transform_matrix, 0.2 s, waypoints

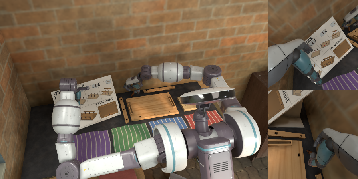R 833 210 55, 11 -9 -99, 60 80 0, 14, tips 25 33 132, 26 81 134, 9 54 90. L 593 613 247, 0 0 -100, -100 0 0, 119, tips 21 14 152, 30 -130 154, 6 -130 154. Base. Camera -582 509 1261, 76 -17 -63, -22 -97 -1
right matrix: -0.790 0.603 0.110 0.833 0.596 0.798 -0.087 0.210 -0.140 -0.004 -0.990 0.055; gripper: 0.014; thumb: 0.025 0.033 0.132; index: 0.026 0.081 0.134; middle: 0.009 0.054 0.090
left matrix: 0.000 -1.000 0.000 0.593 -1.000 0.000 0.000 0.613 0.000 0.000 -1.000 0.247; gripper: 0.119; thumb: 0.021 0.014 0.152; index: 0.030 -0.130 0.154; middle: 0.006 -0.130 0.154
base: 0.000 0.000 0.000

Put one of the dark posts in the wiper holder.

right matrix: -0.790 0.603 0.110 0.836 0.596 0.798 -0.087 0.210 -0.141 -0.003 -0.990 0.051; gripper: 0.018; thumb: 0.024 0.032 0.134; index: 0.026 0.084 0.136; middle: 0.009 0.054 0.093
